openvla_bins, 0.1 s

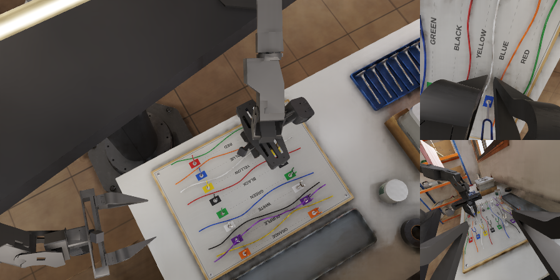R -117 146 700, 94 -17 31, 26 93 -28, 66. L 103 20 892, -3 34 94, -48 -83 29, 10. Camera 1692, -1 -30 -95

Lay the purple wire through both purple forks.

128 128 128 128 128 128 254 128 129 131 128 128 128 38
